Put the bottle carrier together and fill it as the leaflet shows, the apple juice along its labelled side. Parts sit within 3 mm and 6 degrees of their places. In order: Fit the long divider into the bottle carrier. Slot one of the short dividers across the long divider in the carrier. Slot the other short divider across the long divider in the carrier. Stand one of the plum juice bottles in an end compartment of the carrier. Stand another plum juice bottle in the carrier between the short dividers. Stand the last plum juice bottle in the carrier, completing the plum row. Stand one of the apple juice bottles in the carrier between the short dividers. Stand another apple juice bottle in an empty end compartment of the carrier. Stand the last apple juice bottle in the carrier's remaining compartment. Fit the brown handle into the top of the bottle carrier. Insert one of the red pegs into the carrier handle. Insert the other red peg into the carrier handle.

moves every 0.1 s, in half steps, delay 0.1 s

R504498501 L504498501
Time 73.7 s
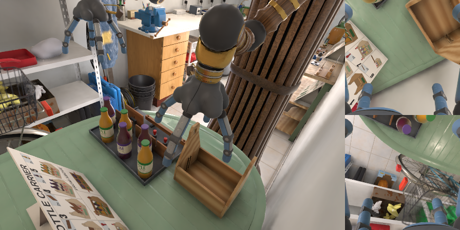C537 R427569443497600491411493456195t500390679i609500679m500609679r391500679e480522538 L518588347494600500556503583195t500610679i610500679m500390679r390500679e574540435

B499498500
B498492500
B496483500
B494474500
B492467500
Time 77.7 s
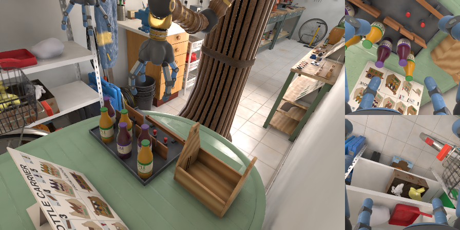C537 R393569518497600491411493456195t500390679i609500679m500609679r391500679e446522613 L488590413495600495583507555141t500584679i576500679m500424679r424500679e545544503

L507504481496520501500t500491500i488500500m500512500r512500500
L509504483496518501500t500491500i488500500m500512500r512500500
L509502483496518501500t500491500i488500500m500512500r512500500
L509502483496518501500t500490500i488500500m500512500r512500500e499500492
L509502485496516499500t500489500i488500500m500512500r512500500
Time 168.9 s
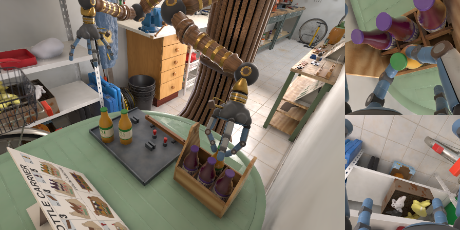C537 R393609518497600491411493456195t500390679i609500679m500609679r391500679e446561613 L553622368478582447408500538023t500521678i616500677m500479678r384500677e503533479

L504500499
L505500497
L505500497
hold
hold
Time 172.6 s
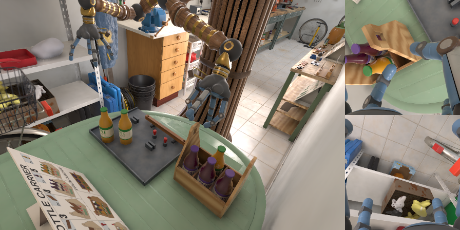C537 R393609518497600491411493456195t500390679i609500679m500609679r391500679e446561613 L528610395467582453419500558042t500531679i642500661m500469678r354500657e497521512

L403502533502518500500
L400502528502518500500
L399504524500516500500
L399502522500516500500
L399502522500518502500e499480520
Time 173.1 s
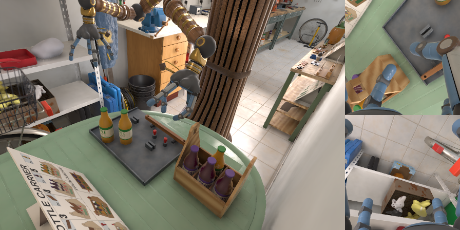C537 R393609518497600491411493456195t500390679i609500679m500609679r391500679e446561613 L500611404460582459429500571042t500531679i642500661m500469678r354500657e497515525

L399502522500518502500
L399502520500516500500
L404504518500516500500
L410504517500516500500
L429504512500512502500
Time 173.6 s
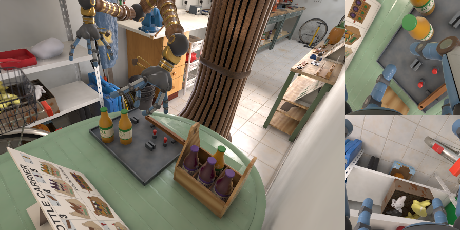C537 R393609518497600491411493456195t500390679i609500679m500609679r391500679e446561613 L471612410454582467442501581042t500531679i642500661m500469678r354500657e497511528

L454502509500508502500
L479500505
hold
hold
hold
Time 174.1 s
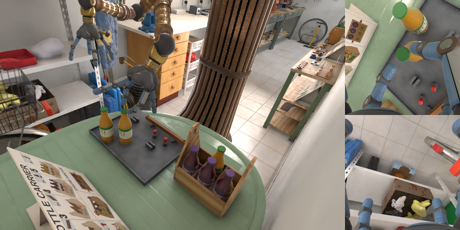C537 R393609518497600491411493456195t500390679i609500679m500609679r391500679e446561613 L462613412452582469446500584042t500531679i642500661m500469678r354500657e497511529

hold
hold
L497508495e496500485
L491520492
L491526492502500502500
L497530495
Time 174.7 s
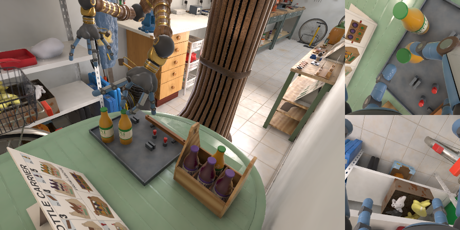C537 R393609518497600491411493456195t500390679i609500679m500609679r391500679e446561613 L460616411452582469446500584042t500531679i642500661m500469678r354500657e496513526

L500528498
L502520500
L504510501
hold
hold
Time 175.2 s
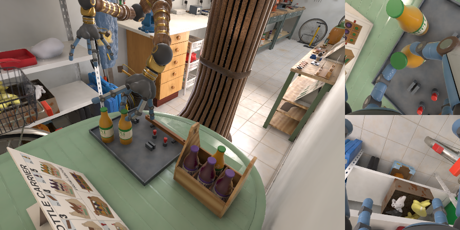C537 R393609518497600491411493456195t500390679i609500679m500609679r391500679e446561613 L460622411452582469446499584042t500531679i642500661m500469678r354500657e497516525

hold
hold
L502498498
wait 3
Lt500495500i504500497m500505500
Lt500489500m500510500
Lt500489500m500511500
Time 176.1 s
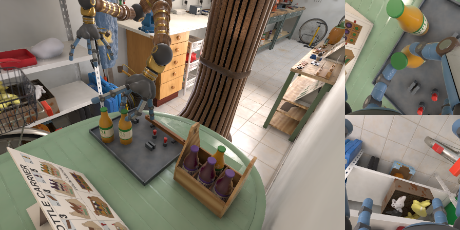C537 R393609518497600491411493456195t500390679i609500679m500609679r391500679e446561613 L459622410451582469446499584033t500526679i645500659m500473679r354500657e497516525

Lt500489500m500512500
Lt500499498i499500500m500503498r501500501
Lt500492493i495500504m500514490r505500505
Lt500484488i492500506m500525482r507500506
Lt500480487i492500506m500527481r508500506
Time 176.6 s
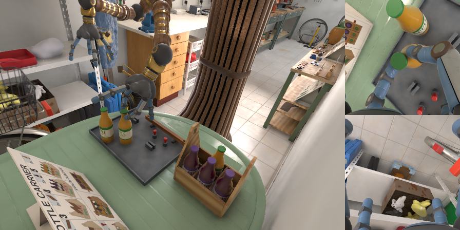C537 R393609518497600491411493456195t500390679i609500679m500609679r391500679e446561613 L459622410452582469446499584022t500521678i641500661m499479677r358500661e497517525

L502494500i492500506m501527483r508500506
L502488500t500481489i492500505r508500506
L508480499i492500505r508500505
L518474499500498500500i492500505r508500505
L536466500500492500500i493500504r508500505
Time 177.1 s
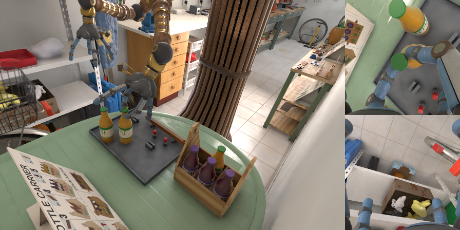C537 R393609518497600491411493456195t500390679i609500679m500609679r391500679e446561613 L461619410452582469445499584022t500521677i629500669m499480677r371500670e497515526

L557462499500486500500i493500504r508500505
L573460498500482500500i494500504r509500505e496472512
L586458496500480500500i495500503m502526483r506500503e496470512
L594458495500478500500i494500503r504500502e497472508
L598458494500476500500i494500503r503500501e495470505
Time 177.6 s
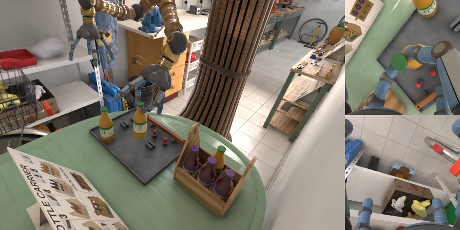C537 R393609518497600491411493456195t500390679i609500679m500609679r391500679e446561613 L481608409458582461432499573022t500521677i620500675m499480677r381500676e496508530

L598460494500474500500e496472501
L598462496500474498500r503500501e496472499
L600464496500474498500e495472495
L600464494500474500500e494476489
L599464492500474500500e493478483
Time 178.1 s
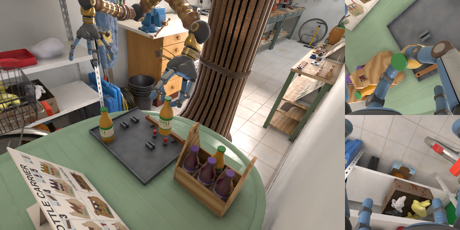C537 R393609518497600491411493456195t500390679i609500679m500609679r391500679e446561613 L508598407468582452416499554022t500521677i616500677m499480677r384500677e495501530

L599466490500474498500e492478476
L600468486500474498500e491482470
L599470480500472500500e489480456
L598474474500472500500
L595476465500472498500
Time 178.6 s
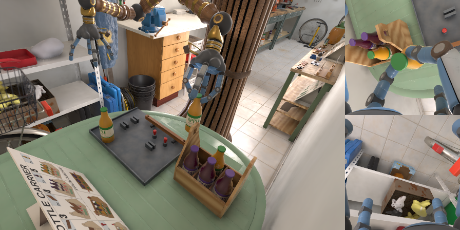C537 R393609518497600491411493456195t500390679i609500679m500609679r391500679e446561613 L535590402481582446405499531022t500521677i616500677m499480677r384500677e492497519

L592480457500472498500
L589482450500472500500
L583486441498470500500
L576490434498470498500
L565496426500470498500m503526484e504472403
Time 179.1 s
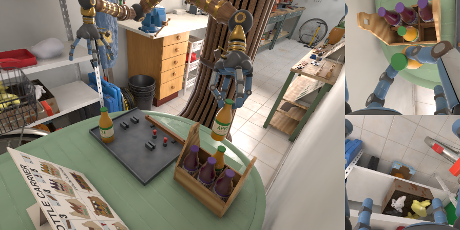C537 R393609518497600491411493456195t500390679i609500679m500609679r391500679e446561613 L559587386498582443400500504022t500521677i616500677m499480677r384500677e491496495

L551502415500470500500e509464400
L531508410498470500500
L511512413498470500500
L496512424500474500500
L488510441500482500500
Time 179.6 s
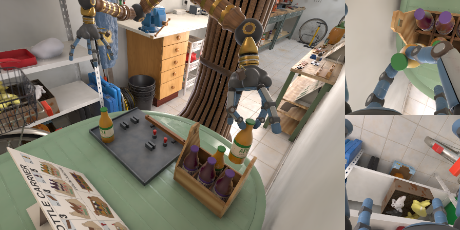C537 R393609518497600491411493456195t500390679i609500679m500609679r391500679e446562613 L566590363513582445403500476022t500521677i616500677m500479677r384500677e495486470

L486508461498488500500
L489504480498492500500
L493500493
hold
L500496500
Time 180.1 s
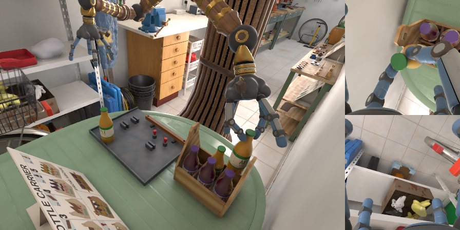C537 R393609518497600491411493456195t500390679i609500679m500609679r391500679e446562613 L564592357517582445405500470022t500521677i616500677m500479677r384500677e496482466

hold
hold
hold
L502498502
hold
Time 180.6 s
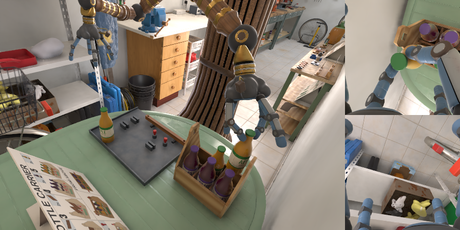C537 R393609518497600491411493456195t500390679i609500679m500609679r391500679e446562613 L564592356517582445405500470022t500521677i616500677m500479677r384500677e496482466

L502498502
hold
hold
hold
L504502501
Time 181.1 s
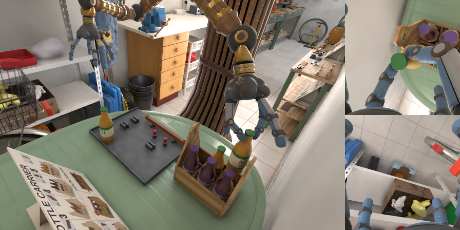C537 R393609518497600491411493456195t500390679i609500679m500609679r391500679e446562613 L564592357517582445405500470022t500521677i616500677m500479677r384500677e496483466

L504506501
L504512499
L506518499
L508520499
L506522499
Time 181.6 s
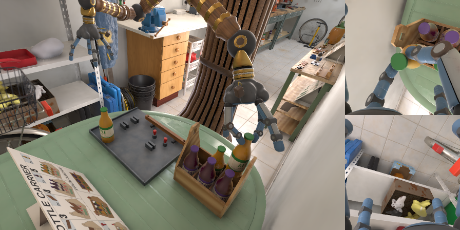C537 R393609518497600491411493456195t500390679i609500679m500609679r391500679e446562613 L564596356517582445405500470022t500521677i616500677m500479677r384500677e496487465

L507522497
L506522499
L504524499
L504526499
L504532501
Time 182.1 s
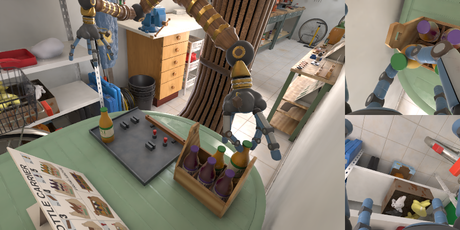C537 R393609518497600491411493456195t500390679i609500679m500609679r391500679e446562613 L565604355517582445405500470022t500521677i616500677m500479677r384500677e497494464

L502536502
L504544503
L502548502
L502544500
L502536500
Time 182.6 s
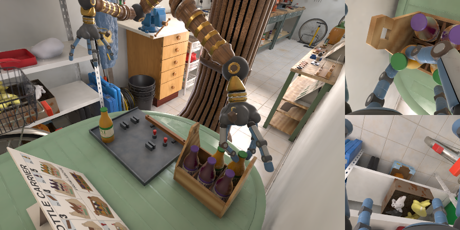C537 R393609518497600491411493456195t500390679i609500679m500609679r391500679e446562613 L565617355517582445405500470022t500521677i616500677m500479677r384500677e498506464

L502528502
L501520504
L502510502
L504504501
L506502501
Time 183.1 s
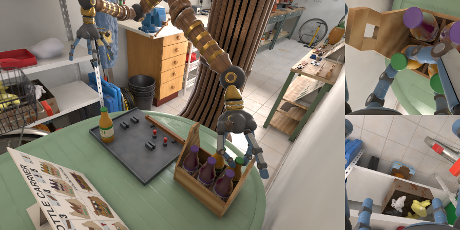C537 R393609518497600491411493456195t500390679i609500679m500609679r391500679e446562613 L565622355517582445405500470022t500521677i616500677m500479677r384500677e499510464

hold
L504502501
hold
hold
L502498500
Lm501527483
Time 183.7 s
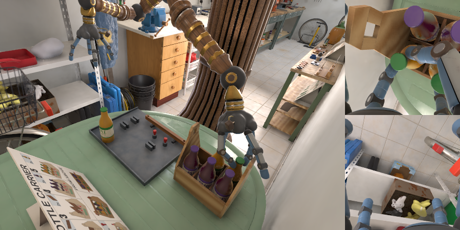C537 R393609518497600491411493456195t500390679i609500679m500609679r391500679e446562613 L565622355517582445405500470022t500520677i616500677m500479677r384500677e499511464

hold
hold
L502498500
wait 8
Lt500489494m501516491
Lt500499499m500502499
Lt500501500m500499500
L502500500t500501500m500499500
Lt500502500m500499500
Lt500502500m500498500
Lt500506500i511500494m500494500r489500494
